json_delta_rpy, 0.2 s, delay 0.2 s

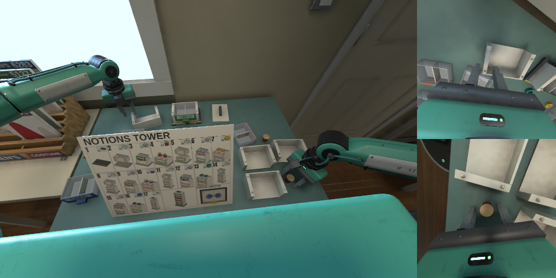R 314 -345 18, -7 18 -98, 91 41 1, 49. L 666 296 95, -1 0 -100, 28 -96 0, 30. Base. Head -6 54. Camera 127 -8 589, 58 -6 -81, -11 -99 0

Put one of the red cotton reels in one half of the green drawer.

{"right": {"grip": 0.21}}
